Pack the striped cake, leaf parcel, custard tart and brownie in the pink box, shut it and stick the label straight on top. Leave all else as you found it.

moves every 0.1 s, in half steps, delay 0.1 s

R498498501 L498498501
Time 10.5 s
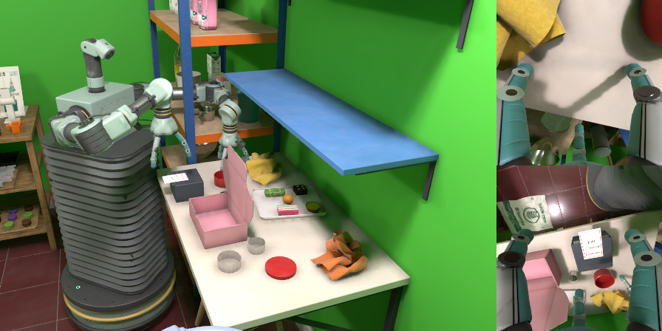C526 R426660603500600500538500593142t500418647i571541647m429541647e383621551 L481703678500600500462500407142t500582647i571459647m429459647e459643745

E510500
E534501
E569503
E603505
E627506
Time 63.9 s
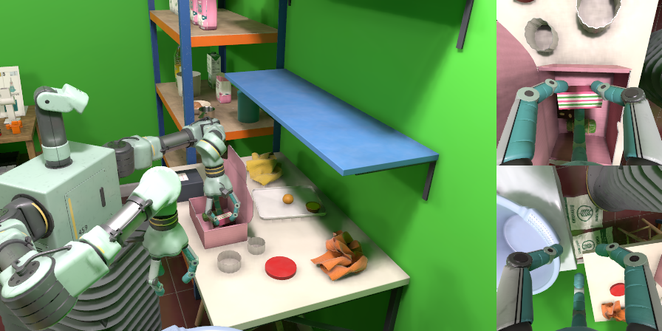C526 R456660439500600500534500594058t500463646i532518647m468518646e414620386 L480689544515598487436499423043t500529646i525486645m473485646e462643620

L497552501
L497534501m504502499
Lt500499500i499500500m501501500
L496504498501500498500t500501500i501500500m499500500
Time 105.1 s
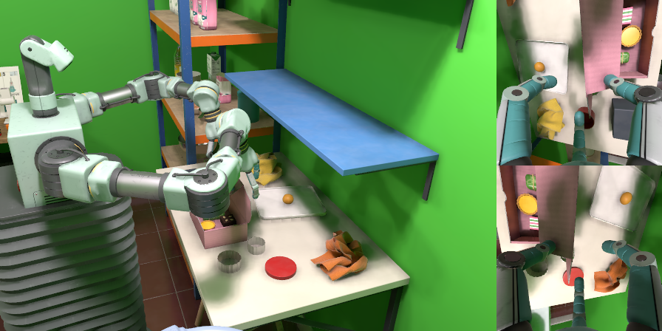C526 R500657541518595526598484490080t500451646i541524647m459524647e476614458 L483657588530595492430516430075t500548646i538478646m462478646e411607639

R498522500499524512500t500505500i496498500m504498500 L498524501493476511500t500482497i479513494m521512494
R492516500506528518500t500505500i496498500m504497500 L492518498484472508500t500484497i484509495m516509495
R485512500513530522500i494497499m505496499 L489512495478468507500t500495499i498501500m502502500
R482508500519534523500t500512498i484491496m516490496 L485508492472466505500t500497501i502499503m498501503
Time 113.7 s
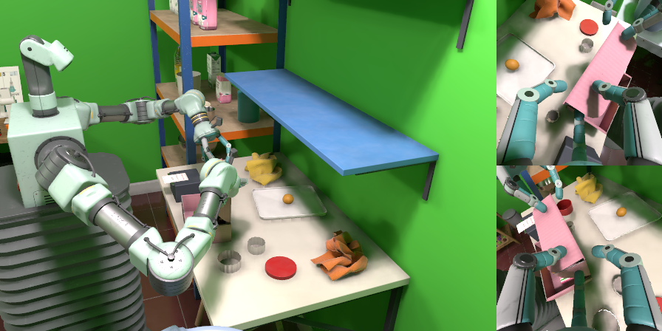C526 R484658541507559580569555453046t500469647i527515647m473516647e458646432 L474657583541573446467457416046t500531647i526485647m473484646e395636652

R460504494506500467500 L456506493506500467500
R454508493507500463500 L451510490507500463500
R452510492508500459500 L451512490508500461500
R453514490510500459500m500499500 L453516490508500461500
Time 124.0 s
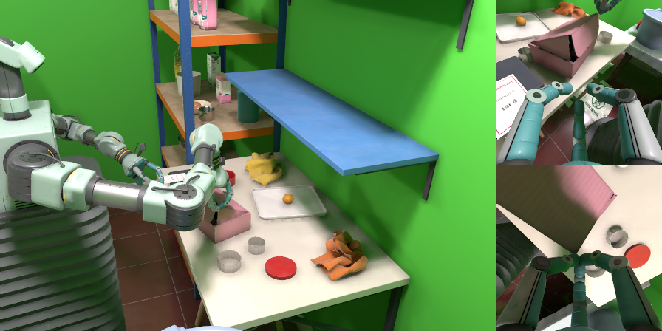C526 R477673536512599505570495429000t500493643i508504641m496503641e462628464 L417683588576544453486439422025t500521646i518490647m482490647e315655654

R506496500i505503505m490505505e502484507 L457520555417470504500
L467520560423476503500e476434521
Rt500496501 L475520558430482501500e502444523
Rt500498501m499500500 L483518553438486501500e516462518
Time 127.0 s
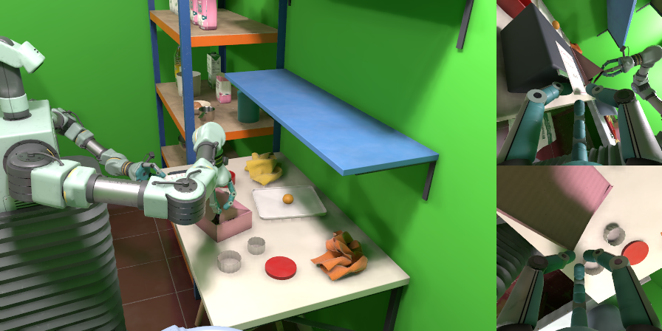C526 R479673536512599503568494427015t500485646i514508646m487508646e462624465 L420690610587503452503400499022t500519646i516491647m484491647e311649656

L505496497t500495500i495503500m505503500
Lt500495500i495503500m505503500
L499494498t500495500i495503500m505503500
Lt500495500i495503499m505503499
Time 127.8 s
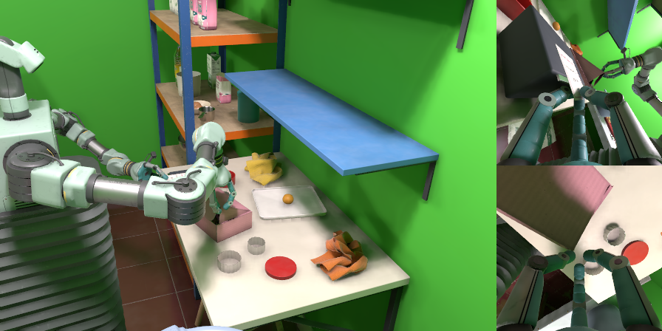C526 R479673536512599503568494427015t500485646i514508646m487508646e462624465 L421689610588503452503400499002t500510647i507496647m492496647e312650656

Lt500491495i490506493m512506492
L497496497
L491492496i490506494
L484488492m510506494
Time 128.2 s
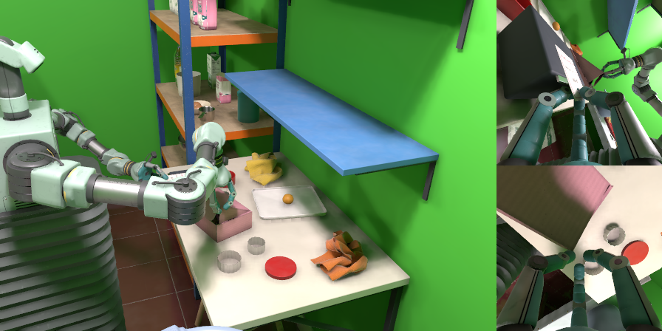C526 R479673536512599503568494427015t500485646i514508646m487508646e462624465 L422689610588503452503400499000t500509646i506497646m494497646e313650656

L476480490
L470472488
L472462487
L478460490
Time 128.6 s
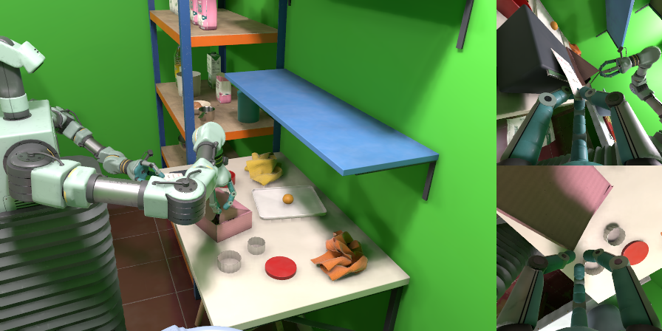C526 R479672536512599503568494427015t500485646i514508646m487508646e462624465 L418686609588503452503400499000t500509646i506497646m494497646e310648656

L487468493
L493480496
L497490495
hold
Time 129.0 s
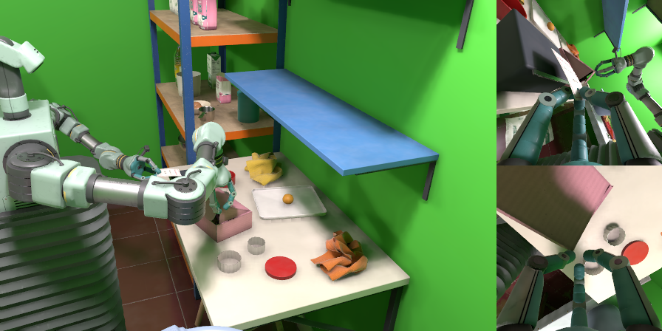C526 R479673536512599503568494427015t500485646i514508646m487508646e462624465 L416681608588503452503400499000t500509646i506497646m494497646e307644657

hold
R497490495500498500500
R494482492500494498500t500495500i504502500m495503500
R486472490500484494500t500486500i511507500m488507500
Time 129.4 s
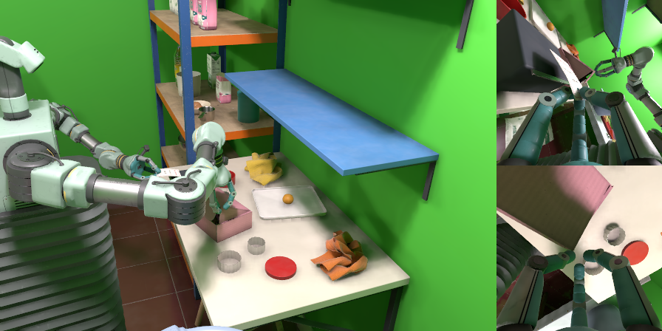C526 R479672536512599503568494427015t500485646i514508646m487508646e462624465 L416681608588503452503400499000t500509646i506497646m494497646e307644657

R477466494497470489500t500485500i513508500m487508500
R465470508496452484500
R457476522493436480500
R450486537491424477500m498501500
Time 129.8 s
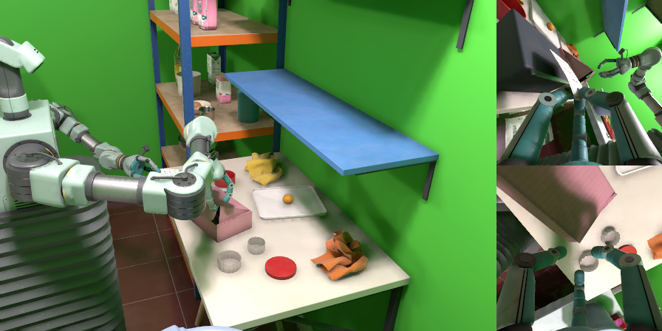C526 R475667536518598504581487442045t500469646i526515646m474515646e463620464 L416681608588503452503400499000t500509646i506497646m494497646e307644657

R451488541492418475500e502480532
R451494546492418473500e502484532
R456496545492416473500e503490530
R464500547492418473500
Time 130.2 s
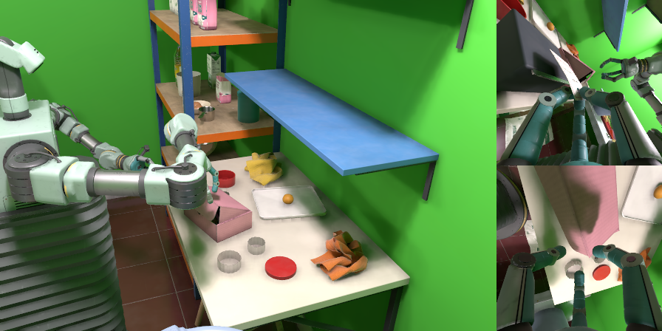C526 R467666544530595510595472486047t500469646i527516646m473516646e463616468 L416681608588503452503400499000t500509646i506497646m494497646e307644657

R469502548492416473500
R475506549492420475500
R478508546492424475500
R483506537495438480500
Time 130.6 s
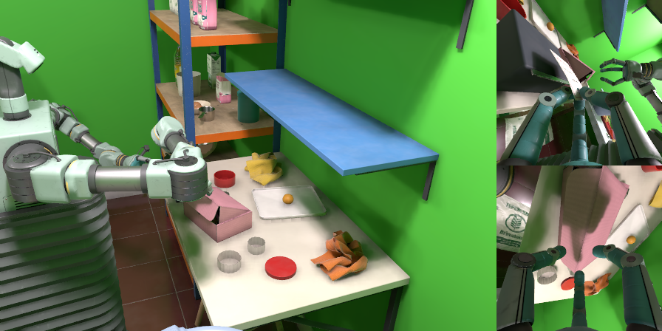C526 R462667553536591522585458533047t500469646i528516646m473516646e463614473 L416681608588503452503400499000t500509646i506497646m494497646e307644657

R487502526497456487500
R493500513498476493500
hold
hold
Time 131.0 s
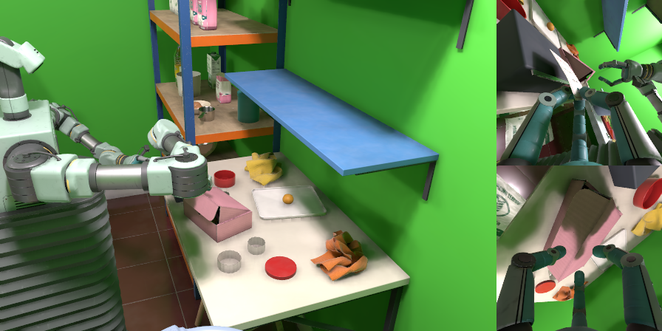C526 R461667558537588528570453554047t500469646i528516646m473516646e463613475 L416681608588503452503400499000t500509646i506497646m494497646e307644657

hold
R500504498502500499500
R502512499505500497500e500522498
R506526501506500493500e501534496 Le500502500
R511534505508500492500
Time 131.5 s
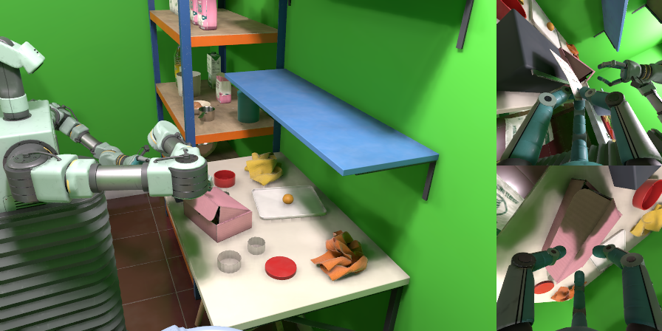C526 R461669558538588530569452554047t500469646i528516646m473516646e463614475 L416681608588503452503400499000t500509646i506497646m494497646e307644657

R512536509509500490500
R514532510509500490500
R510526509507500489500
R509522506506500491500
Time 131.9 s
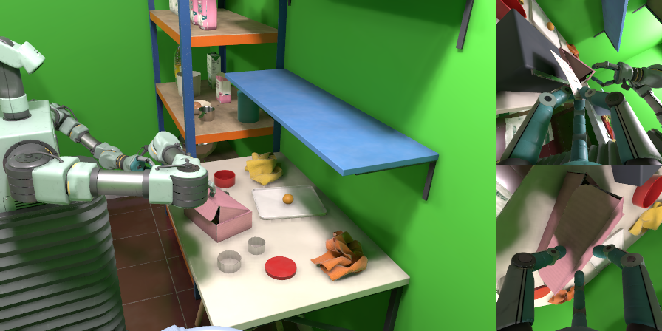C526 R463675560543584534566446552047t500469646i528516646m473516646e463620475 L416681608588503452503400499000t500509646i506497646m494497646e306644657

R504520501
R500516498
R499510496t500500501
hold
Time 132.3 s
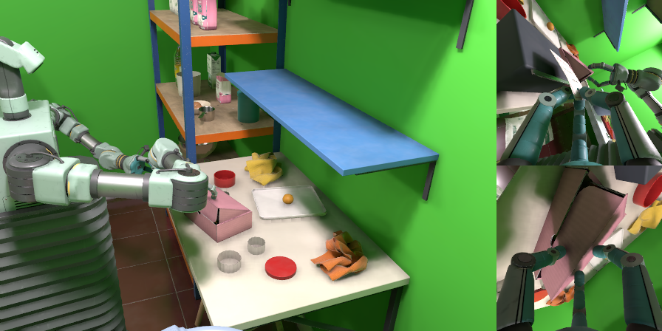C526 R464678561545582535565443550047t500468646i528516646m473516646e463623475 L416681608588503452503400499000t500509646i506497646m494497646e306644657

R499502496
hold
hold
hold
R499500498497500503500
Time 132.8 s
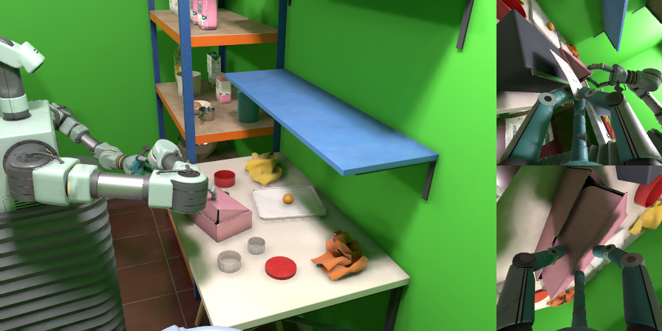C526 R464679561545582535565443550048t500468647i528516646m473516646e463624475 L416681608588503452503400499000t500509646i506497646m494497646e306644657

R497504497493500511500
R495510495485500519500
R493516494480500524500
R493522494479500528500m500499500
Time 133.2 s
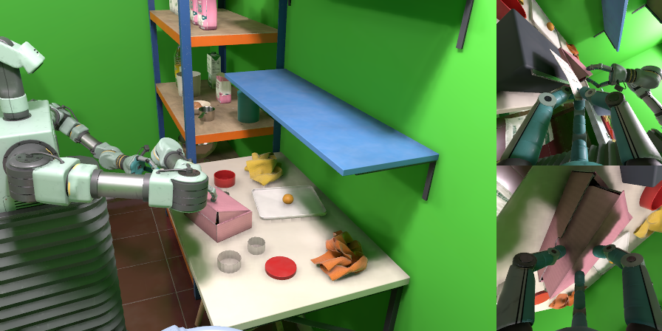C526 R464680560540587531568450553048t500468647i528516646m473516646e463623475 L416681608588503452503400499000t500509646i506497646m494497646e306644657

R491526494479500528500
R493530494484500523500i500499500
R495530495488500516500
R497528495494500509500
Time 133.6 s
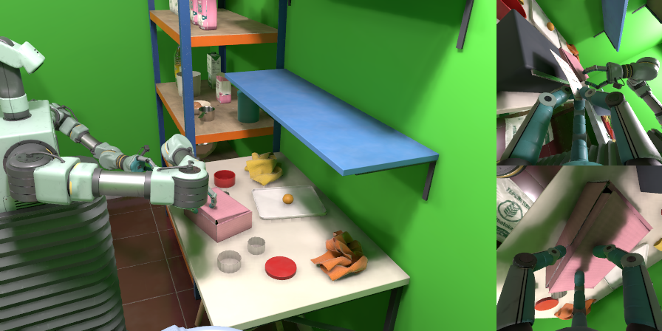C526 R462685559526594520574467558048t500468647i528516646m473516646e463623479 L416681608588503452503400499000t500509646i506497646m494497646e306644657

R497522495497500505500
R499514496
R499506498
hold
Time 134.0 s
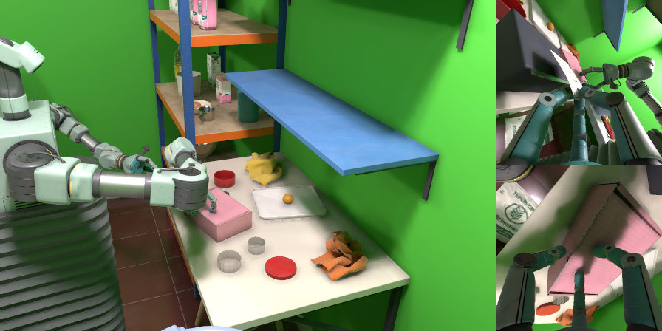C526 R462689559523596518575470559048t500468647i528516646m473516646e463625480 L416681608588503452503400499000t500509646i506497646m494497646e306644657

Rm500498501
Ri500499501
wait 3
R499504496
R499500496
R499492496
R499484496m500498500
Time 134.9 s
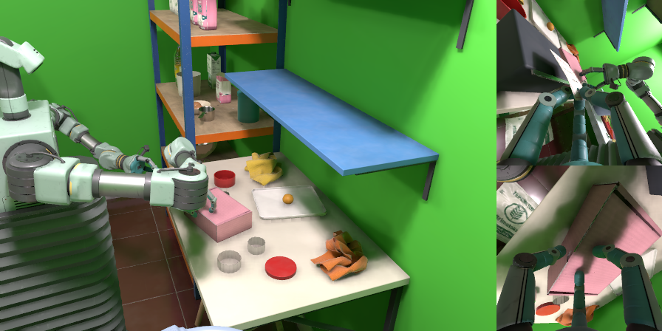C526 R462689559523595518575470559047t500468647i527516647m473516647e463625480 L416681608588503452503400499000t500509646i506497646m494497646e306644657

R499474498
R499464498e501484504
R499466498m500501500e501486504
R499474498e500494500
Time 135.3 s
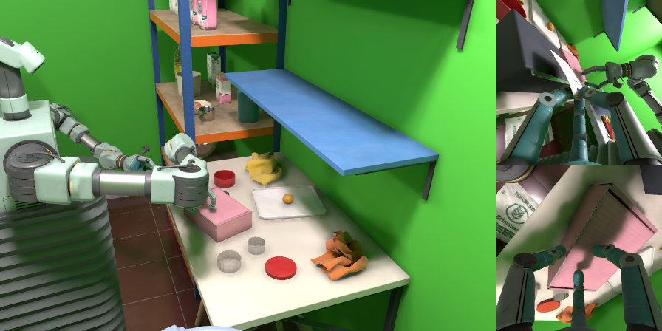C526 R462685559523596518576471559047t500468647i527515647m472514647e463623480 L416681608588503452503400499000t500509646i506497646m494497646e306644657

R500484498
R500490498
hold
hold
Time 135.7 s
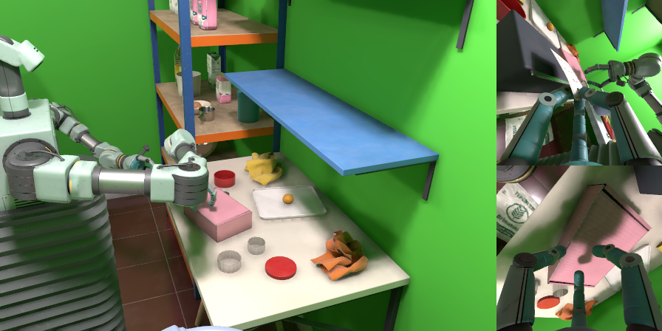C526 R462682559523596518575471559047t500468647i527515647m473515647e463621479 L416681608588503452503400499000t500509646i506497646m494497646e307644657

hold
hold
Le507498504
Le515492508
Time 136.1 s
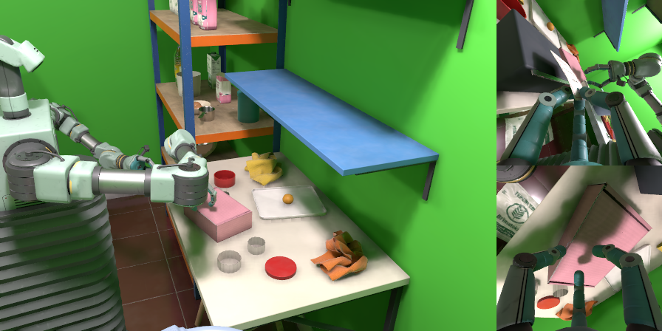C526 R462682559523596518575471559047t500468647i527515647m473515647e463621479 L416681608588503452503400499000t500509646i506497646m494497646e307644657

Le518486511
Le520482511
Le518480511
Le524480510
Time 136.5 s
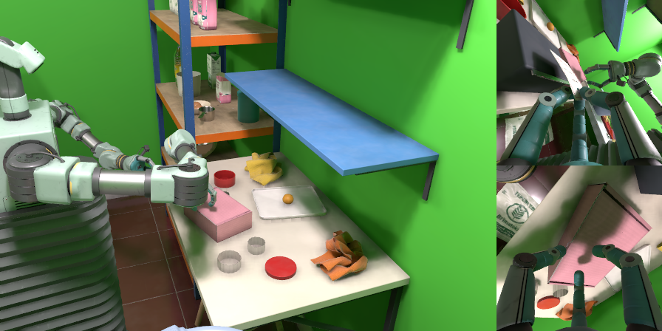C526 R462682559523596518576471559047t500468647i527515647m473515647e463622479 L416681608588503452503400499000t500509646i506497646m494497646e309642658

hold
Rt500504500i497498500m503499500 Le522482510
R502496500500504500500t500512500i489494500m510495500 L503496495
R507490504501512502500t500513500i488494500m511494500 L508494492
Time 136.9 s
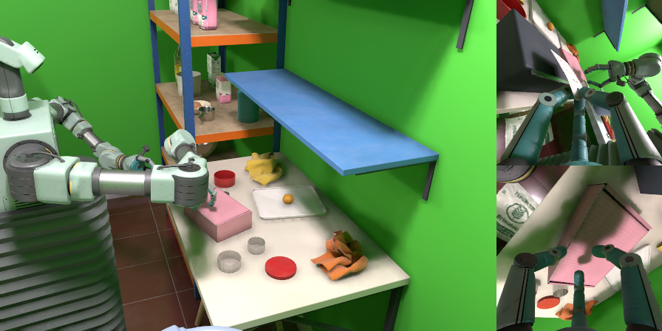C526 R462682559523596518575471559046t500469647i527515647m473515647e463622479 L416681608588503452503400499000t500509646i506497646m494497646e311639660

R517480513502526507500i489494499m511494499 L521488483499498504500
R526472519505538512500t500506498i492496497m507496497 L535484474498496508500
R531470524505546514500t500503500i498499500m502499500 L550480463495494511500
R533474525504548516500t500504498i496497498m504498498 L560480457495494513500
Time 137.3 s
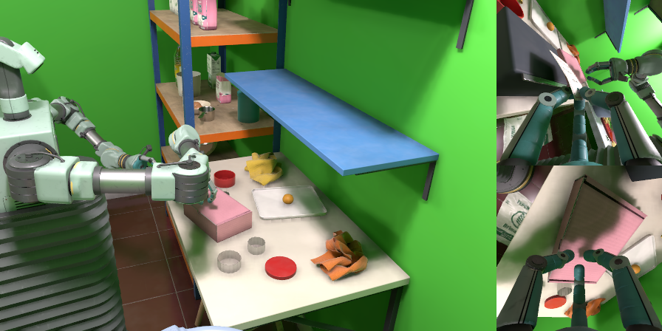C526 R465679562521596516585473546016t500483646i513508646m486508645e463621482 L420680605588505453506400500000t500509646i506497646m494497646e314639660

R531478524505548514500t500509496i489493494m511493495 L562478450492494515500e555530495
R530484522503546511500t500501500i499499500m501499500 L562480450492492515500e568518499
R528488519504542509500t500503499i496498498m503498498 L560480449492492515500e586498503
R526492519502540509500t500495502i506504503m495503503 L558484451494492515500e596486503
